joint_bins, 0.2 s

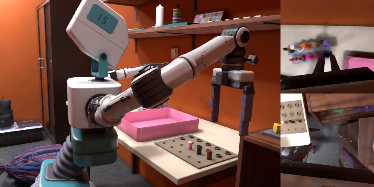R joints 155 64 -129 82 -68 115 -167, 390 -470 246, 0 0 -100, 0 -100 0, 128. L joints 107 60 -95 66 84 -85 30, 589 528 109, 31 14 -94, 42 -91 0, 19. Torso joints 217. Base. Camera -87 -1075 463, 30 94 -17, 95 -30 2

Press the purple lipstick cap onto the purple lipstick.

128 128 128 128 128 128 128 255 125 130 128 132 127 131 130 1 128 128 128 128
